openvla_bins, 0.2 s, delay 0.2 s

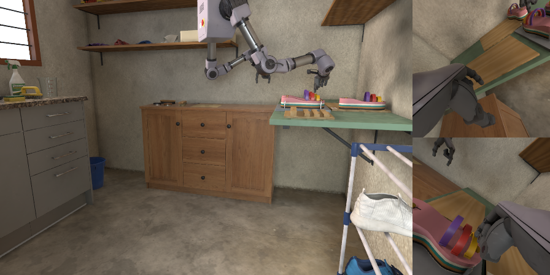R 663 -281 1641, 4 84 54, 29 -52 80, 0, tips 21 44 81, 20 46 124, 5 43 75, -11 40 67, -27 38 60. L 425 -419 2038, 0 98 22, -99 -3 13, 48, tips 15 -3 125, 24 -89 126, 5 -43 74, -11 -40 66, -27 -38 59. Base. Camera 1049, 0 -98 -22

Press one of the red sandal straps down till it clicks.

121 131 130 128 128 128 0 128 128 128 128 128 128 128 128 128 128 128 128 128 128 128 128 128 128 128 128 128 127 128 128 128 128 128 128 128 128 128 128 128 128 128 128 128 128 128 128
